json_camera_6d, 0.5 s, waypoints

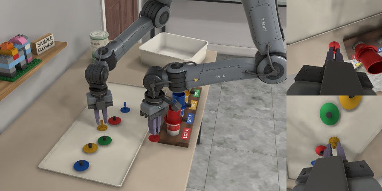R -167 97 1347, 1 85 52, -97 14 -20, 19. L 40 123 1213, 1 85 52, 72 -37 59, 10. Base. Camera 830, -1 -85 -52
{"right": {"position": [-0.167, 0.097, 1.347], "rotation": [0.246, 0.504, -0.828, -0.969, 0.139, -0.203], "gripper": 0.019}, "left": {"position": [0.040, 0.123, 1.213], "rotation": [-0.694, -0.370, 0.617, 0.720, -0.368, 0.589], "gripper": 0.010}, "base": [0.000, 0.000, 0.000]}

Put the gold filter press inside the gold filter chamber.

{"right": {"position": [-0.166, 0.090, 1.343], "rotation": [0.246, 0.504, -0.828, -0.969, 0.139, -0.204], "gripper": 0.007}, "left": {"position": [0.041, 0.117, 1.210], "rotation": [-0.707, -0.363, 0.607, 0.707, -0.375, 0.600], "gripper": 0.007}, "base": [0.000, 0.000, 0.000]}
